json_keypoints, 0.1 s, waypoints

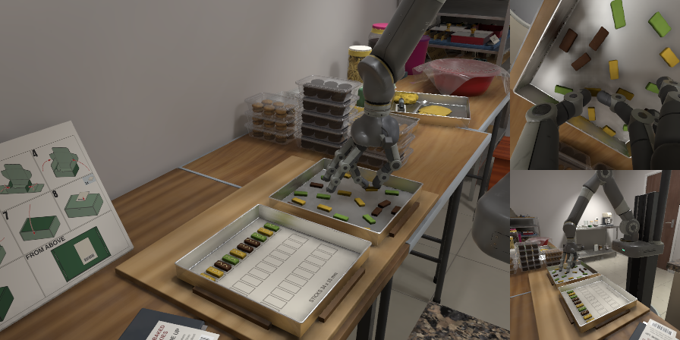R 487 -86 61, -1 -1 -100, 71 71 -1, 8, tips 0 -18 175, 30 102 173, 0 13 177, -30 102 173. Camera -60 897 608, 63 -65 -43, -72 -69 -1
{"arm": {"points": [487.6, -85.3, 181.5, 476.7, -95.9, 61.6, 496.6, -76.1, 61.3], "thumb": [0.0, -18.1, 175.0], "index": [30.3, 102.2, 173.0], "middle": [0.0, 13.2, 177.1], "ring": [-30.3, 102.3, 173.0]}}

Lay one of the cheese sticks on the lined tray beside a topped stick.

{"arm": {"points": [487.7, -85.0, 180.3, 479.9, -93.0, 60.4, 494.2, -79.0, 60.2], "thumb": [0.0, -13.8, 173.9], "index": [30.3, 97.8, 175.7], "middle": [0.0, 7.6, 175.0], "ring": [-30.3, 97.8, 175.7]}}
